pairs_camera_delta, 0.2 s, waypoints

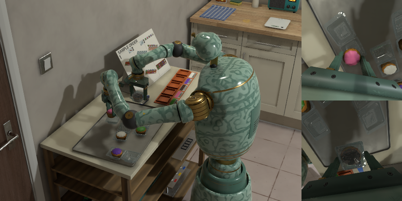R -68 -26 2271, 2 85 53, -87 -24 42, 74. L -213 60 2192, 0 84 54, 56 44 -70, 51. Base. Camera 1275, -1 -85 -53

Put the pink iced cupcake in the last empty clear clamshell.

R: position x=-7 y=+43 z=+18 rotation rx=+0.0 ry=-5.4 rz=-2.8 grip=-2 | L: position x=+0 y=+0 z=+0 rotation rx=+0.0 ry=-0.1 rz=-0.1 grip=-1 | base forward=+0 left=+0 turn_left=+0.0
